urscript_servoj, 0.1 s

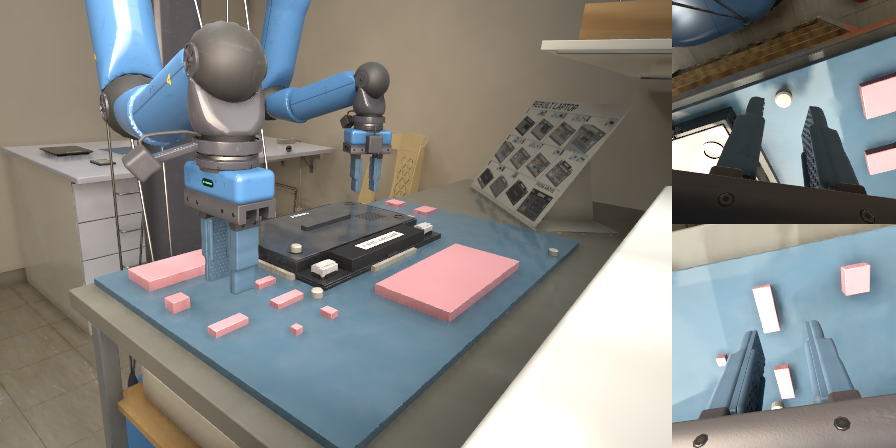R joints 11 11 97 0 -108 -101, 492 -293 67, 0 0 -100, -100 -1 0, 34. L joints 1 -23 131 0 -107 -30, 287 220 64, 0 0 -100, 49 87 0, 32. Torso joints 751. Base. Camera 879 -573 277, -62 73 -30, 75 66 5
servoj([0.1841, 0.1936, 1.6967, -0.0026, -1.8901, -1.7687]) # right
rq_move(162) # right
servoj([0.0205, -0.4018, 2.2790, -0.0031, -1.8737, -0.5322]) # left
rq_move(168) # left
set_torso([0.751])
set_base([0.000, 0.000, 0.0000])

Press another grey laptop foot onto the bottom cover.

servoj([0.0228, -0.4087, 2.2322, -0.0008, -1.8217, -0.5337]) # left
rq_move(183) # left
